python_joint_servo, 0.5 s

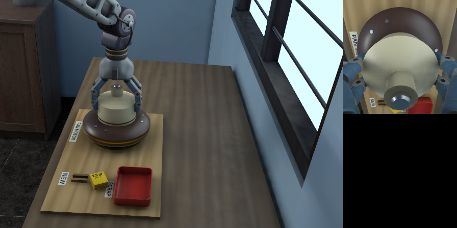R joints -54 44 81 0 54 55, 663 532 938, 1 1 -100, 100 0 1, 98, tips 19 -57 148, 18 57 146, -18 57 146, -18 -56 146. Torso joints 416. Camera 766 -454 1523, 5 85 -53, 100 -1 7
arm.servo_j([-0.947, 0.768, 1.416, -0.001, 0.949, 0.952])
arm.gripper.move(0.098)
arm.move_thumb(0.019, -0.057, 0.148)
arm.move_index(0.018, 0.057, 0.146)
arm.move_middle(-0.018, 0.057, 0.146)
arm.move_ring(-0.018, -0.056, 0.146)
torso.move(0.416)

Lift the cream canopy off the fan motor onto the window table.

arm.servo_j([-0.948, 0.734, 1.399, -0.001, 1.001, 0.953])
arm.gripper.move(0.083)
arm.move_thumb(0.019, -0.016, 0.143)
arm.move_index(0.018, -0.006, 0.131)
arm.move_middle(-0.018, -0.007, 0.131)
arm.move_ring(-0.018, 0.007, 0.130)
